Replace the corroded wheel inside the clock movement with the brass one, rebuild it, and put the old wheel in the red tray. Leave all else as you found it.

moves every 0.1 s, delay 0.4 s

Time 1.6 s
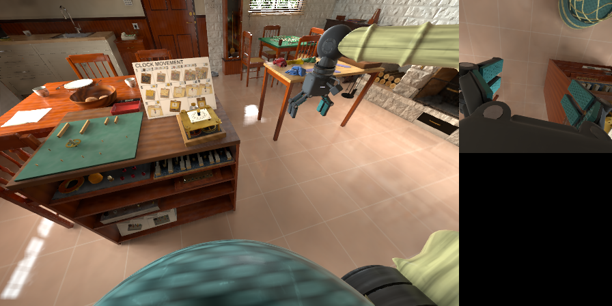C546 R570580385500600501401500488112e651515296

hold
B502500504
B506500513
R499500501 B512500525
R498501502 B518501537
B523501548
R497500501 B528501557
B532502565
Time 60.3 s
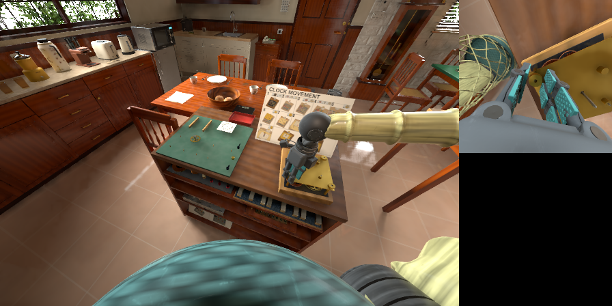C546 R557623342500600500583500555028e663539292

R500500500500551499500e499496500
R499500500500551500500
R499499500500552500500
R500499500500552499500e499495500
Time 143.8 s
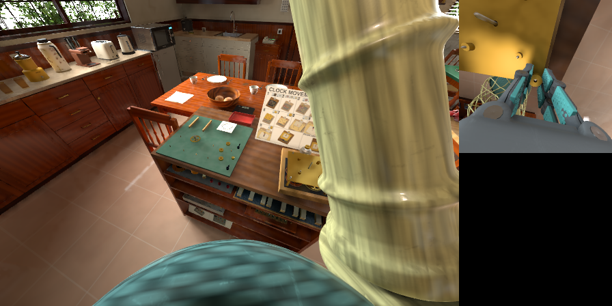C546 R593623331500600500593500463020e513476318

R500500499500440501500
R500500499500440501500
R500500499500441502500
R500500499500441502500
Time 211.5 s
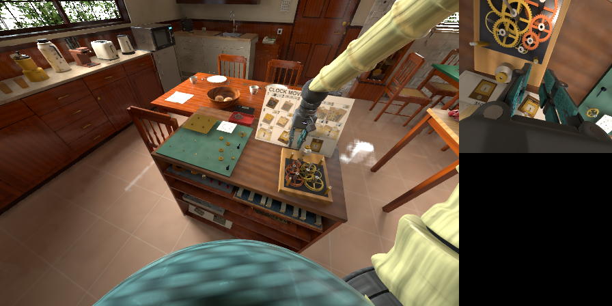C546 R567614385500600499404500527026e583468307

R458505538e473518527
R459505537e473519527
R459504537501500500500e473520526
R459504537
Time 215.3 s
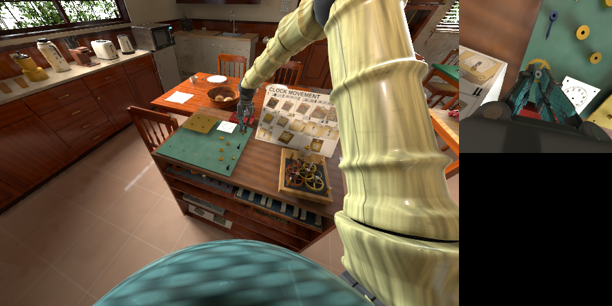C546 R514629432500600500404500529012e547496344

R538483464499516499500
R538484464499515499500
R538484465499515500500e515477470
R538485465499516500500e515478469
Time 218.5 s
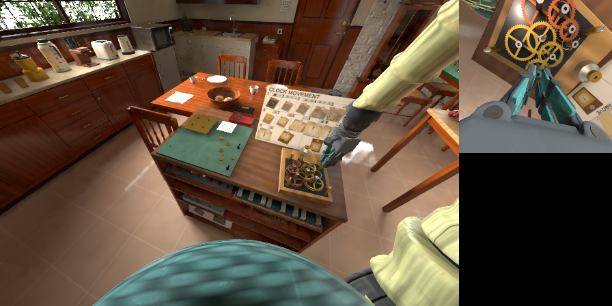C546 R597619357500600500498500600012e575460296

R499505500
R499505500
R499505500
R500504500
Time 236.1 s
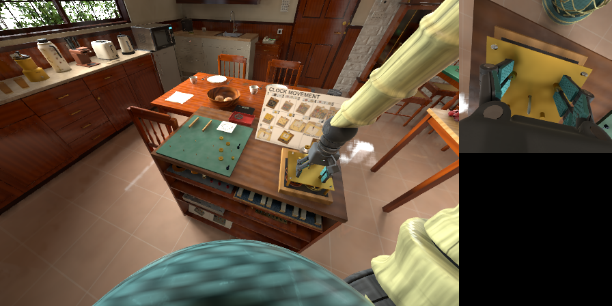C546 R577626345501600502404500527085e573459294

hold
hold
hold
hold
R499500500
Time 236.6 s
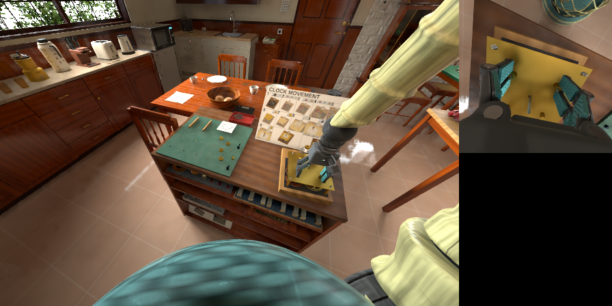C546 R577626345501600502404500527086e574459295

R499497500
R500487500
R499475500
R498463500500497500500
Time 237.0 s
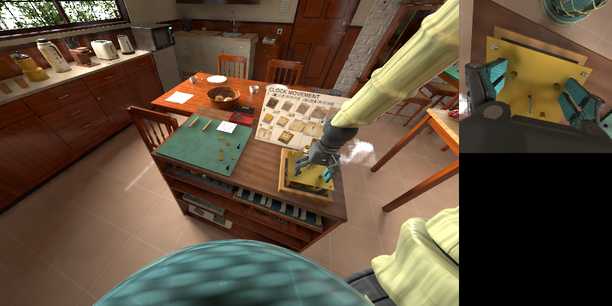C546 R577626345500600502404500527102e575459294

R493461502500494500460
R482474507500493500460
R470491513499493500460
R459503518499493500460
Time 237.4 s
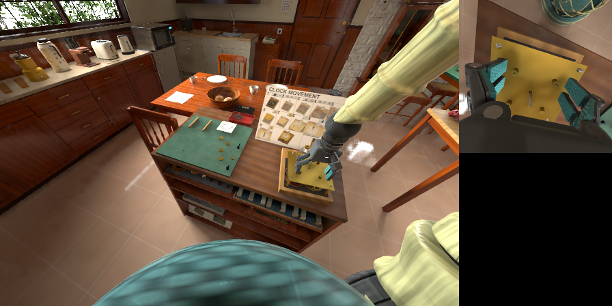C546 R577621345500600502404500527103e574457288

R452507520499492500474
R450509520500491500500
R450510520500490501500
R451511521500491501500
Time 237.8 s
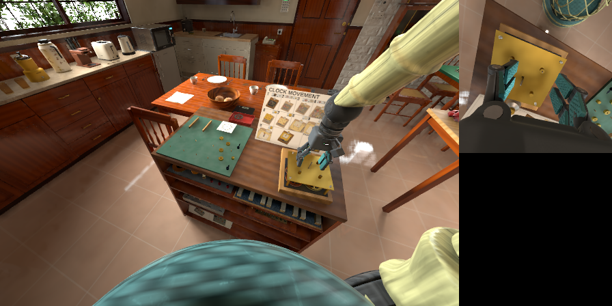C546 R570609349500600502402500518061e571453280

R451511520500491501500
R450510520500491501500
R450510520500491501500e481512526
R451511520500491501500
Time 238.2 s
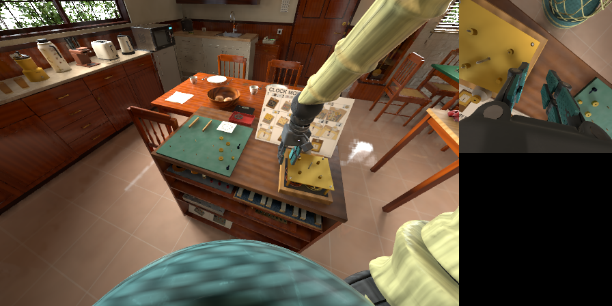C546 R549613357501600501400501505036e560455291

R451511521500491501500
R450510520500491501500
R450510520500491501500
R451510520501491501500
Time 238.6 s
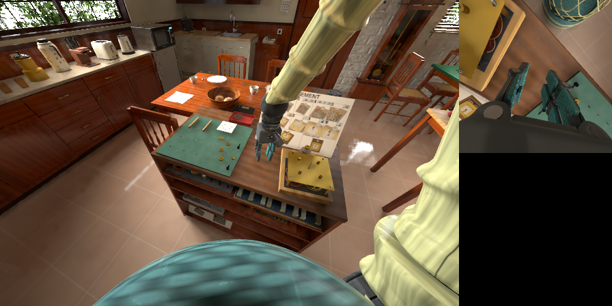C546 R528617365501600501400501491036e549460302

R454511520500491501500
R458510517500492501500
R464510515500493501500
R473512511501494501500
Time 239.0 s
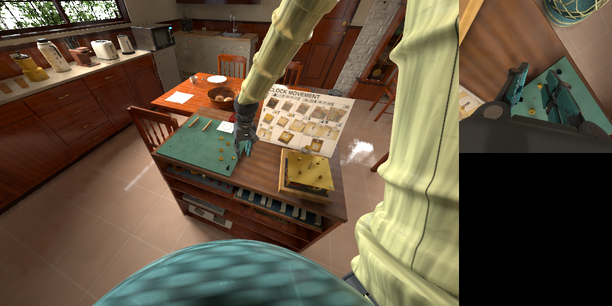C546 R506622374501600500402501478036e537467312

R482517507501495501500
R490521504500497500500
R496520502500498500500
R498512500
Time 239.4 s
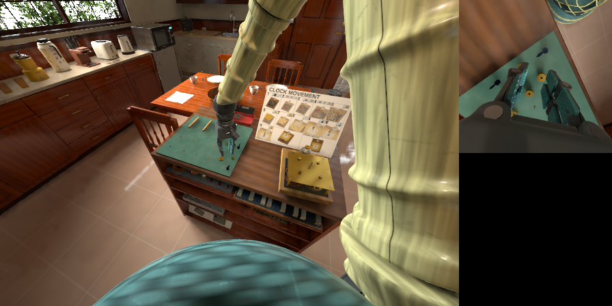C546 R488626381500600500406500466036e527474320

hold
hold
hold
R501510500500500500493
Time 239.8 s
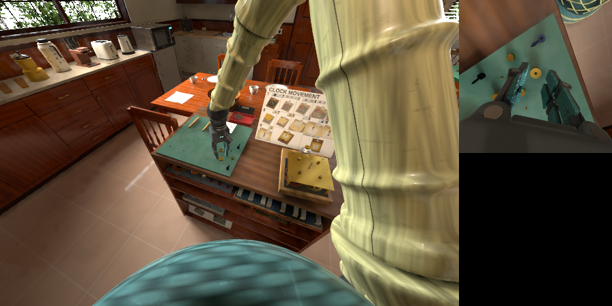C546 R482635384501600500408500461036e522480325

R502519500
R501519500
R500512500
R500505499
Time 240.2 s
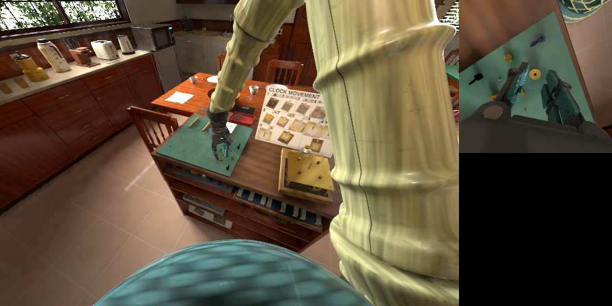C546 R482635384500600500408500461036e522480326

hold
hold
R500500500500500500483
hold
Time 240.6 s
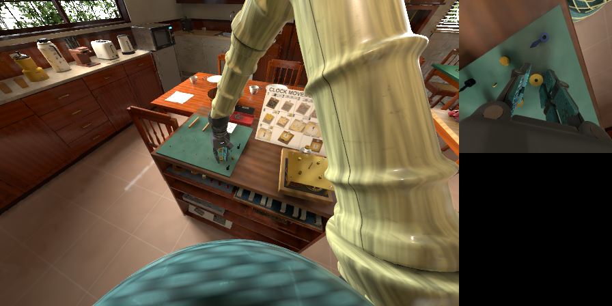C546 R482642383500600500408500461029e520484329

hold
hold
hold
hold
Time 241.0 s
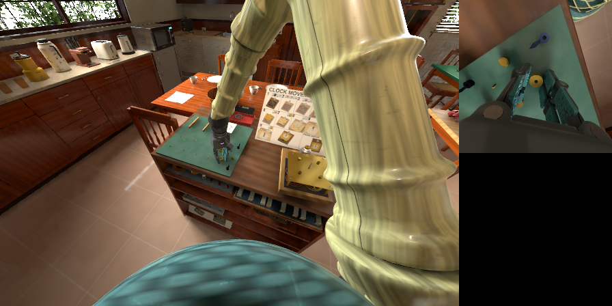C546 R483643383500600500408500461021e520484329

R500489500500498500500
R501477499500494500500
R508470495500485500500
R517469490500475500500
R529475483500468501500e554483490
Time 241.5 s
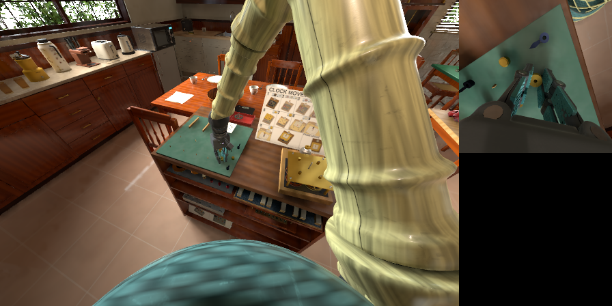C546 R483642383500600500408500460020e520484329

R539481477499465500500e562485490
R543483475499463500500
R544483474499462500500
R544483474500462500500
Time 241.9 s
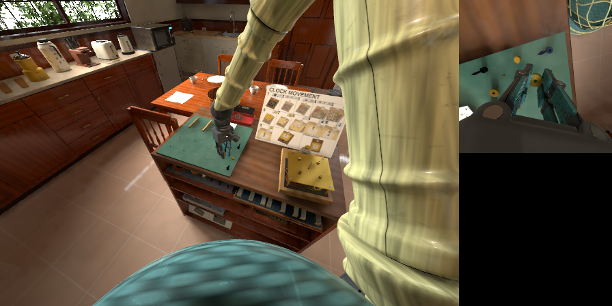C546 R488630380500600501423501436020e530477324

R544483474500462500500
R544483474499462499500
R544484474499462499500
R544484474500462500500
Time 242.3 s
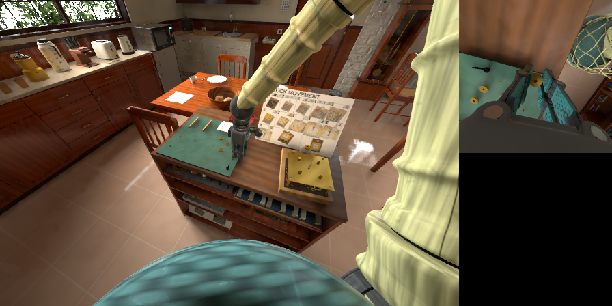C546 R507622370499600500469500405020e558471319

R544483474500462500500
R544483474499462499500e575521463
R543484475499463499500
R539485478500466499500
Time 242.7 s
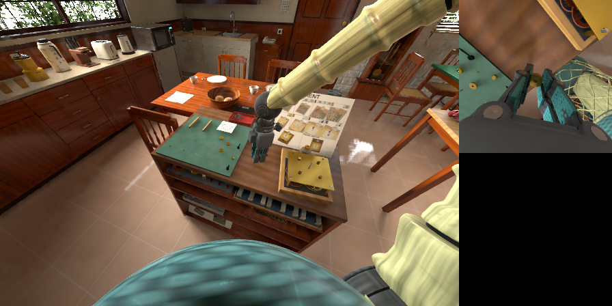C546 R526615359499600501526501403020e589471308

R534488480500470499500
R526496484499476499500
R518505489499482499500
R510514494499487499500e514515501
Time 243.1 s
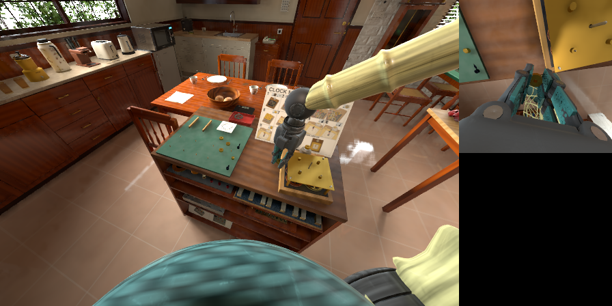C546 R545608348499600501574501432020e622480292

R504518497499490499500e507511510
R501512499500494499500
R500504500
hold
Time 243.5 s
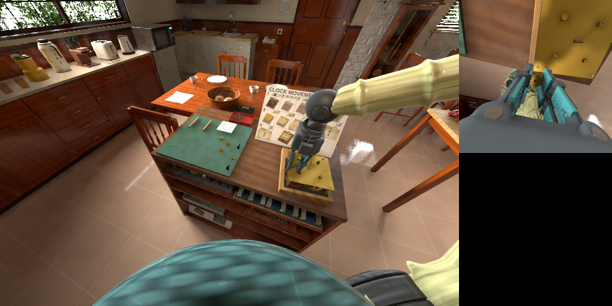C546 R556607342499600500592501460020e640490280

hold
R500507501500481500500
R500515502500464500500
R500519502500473501500e509520514
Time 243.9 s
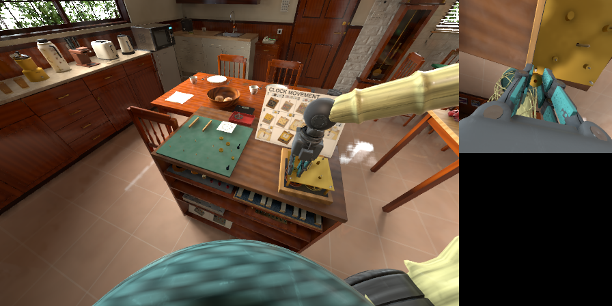C546 R556612341500600500595500467020e642493283

R500517500500489501500e504512511
R499509499e501505506
R499502499e499501502
Re499500500
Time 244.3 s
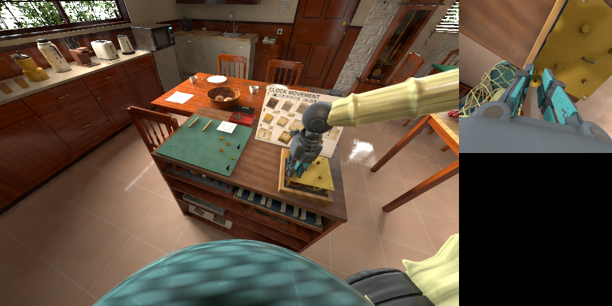C546 R557616342500600500600500499020e644497285

hold
hold
R499501499
R499502499
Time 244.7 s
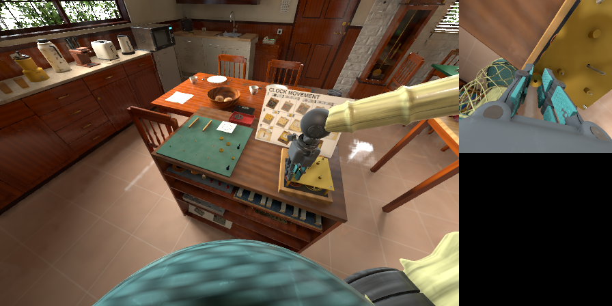C546 R557620342500600500600500503020e645501288

R500503500
R500503500
R500503500
R499504500
R499504500
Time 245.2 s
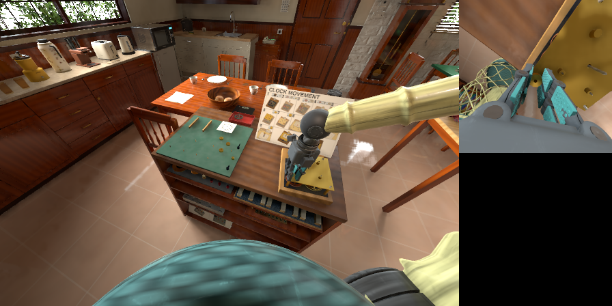C546 R557621342500600500600500503020e645501289

R500505500
R500503500
R500500500
hold
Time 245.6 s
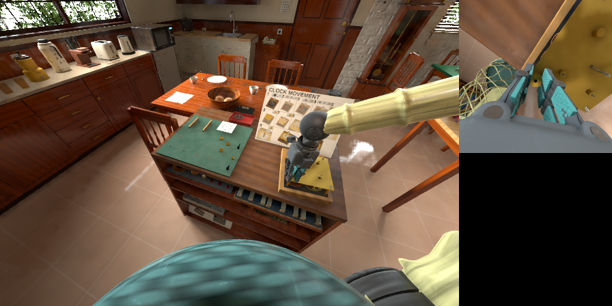C546 R557623342500600500600500503020e644501290

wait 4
R500500501500504499500
R500500501500523499500
R500500501500543499500e483480500
R500500501500552499500
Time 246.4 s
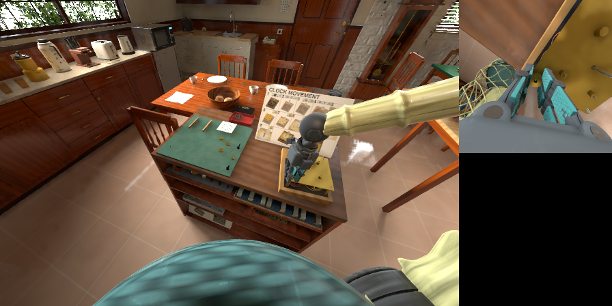C546 R557623342499600500600501503020e644501290

R500500501500554499500e475473501
R500500500500555499500
R500500500499556499500e468470501
R500500500499557499500e463470502
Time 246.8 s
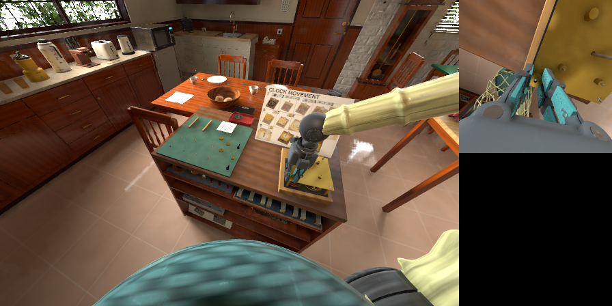C546 R557623342499600500595501470020e640497290

R500500500499559499500e458468502
R500500500499559498500e453468503
R500500500499560498500
R500500500499560499500
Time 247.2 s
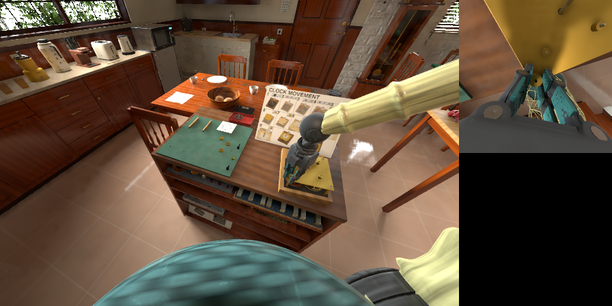C546 R557624342499600500543501410020e629485290

R500500500499559499500e444473504
R500500500499559499500
R500500500499559499500e445481504
R500500500499560499500
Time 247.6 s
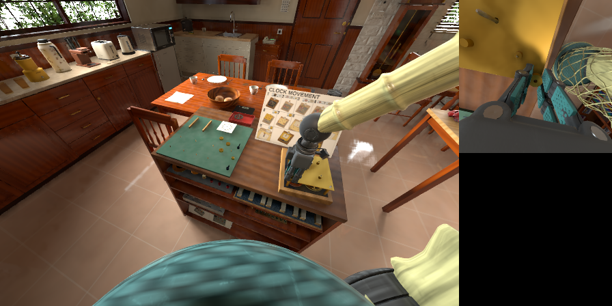C546 R556623342499600501457500410020e610471290

R500500500499559499500
R500500500499559499500e453491505
R500500500499559499500
R500500500499559499500
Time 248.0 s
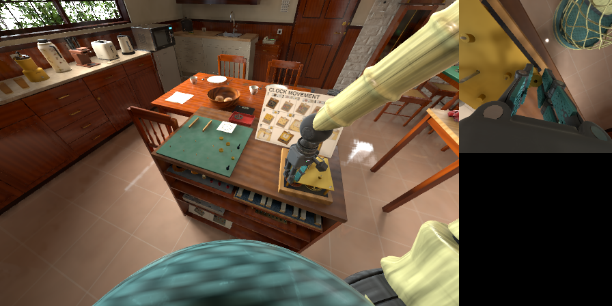C546 R557624342499600501403499478020e587461291

R500500500499559498500e459498504
R500500501499559498500
R500500501499559499500
R500500501499546499510
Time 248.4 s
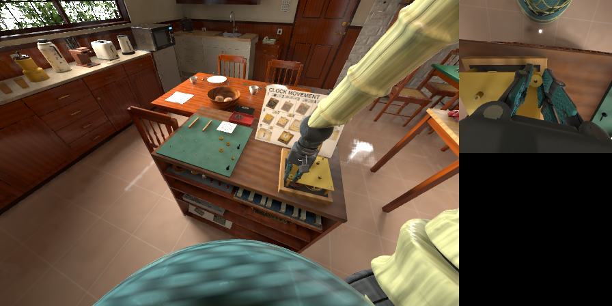C546 R556624342499600501422499563020e567457293

R500500501499522499508
hold
hold
R500499499500486500500
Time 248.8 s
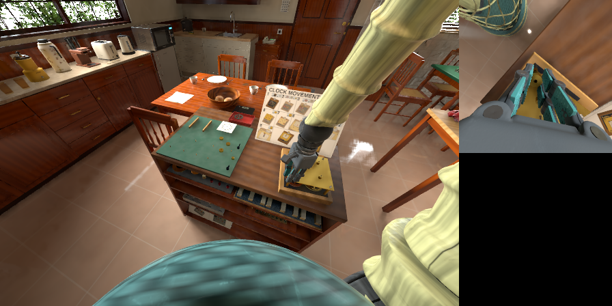C546 R556624342499600501500499600020e551456294

R499499499500462500500
R500500500500446501500
R501501500500441501500
R500500500500441500500e539503497
